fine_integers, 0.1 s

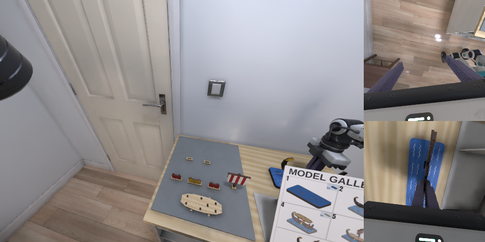R 409 -617 73, -9 3 -100, -93 36 9, 5. L 329 501 369, 0 0 -100, 0 -100 0, 128. Base. Camera 158 -10 592, 82 -9 -57, -11 -99 0
40914,-61653,7331,17361,-25488,-1132,544,32898,50139,36852,-31411,0,2,12800,0,0,0

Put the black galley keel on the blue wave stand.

40924,-61644,7232,17361,-25496,-1131,0,32897,50134,36849,-31410,1,4,12800,0,0,1
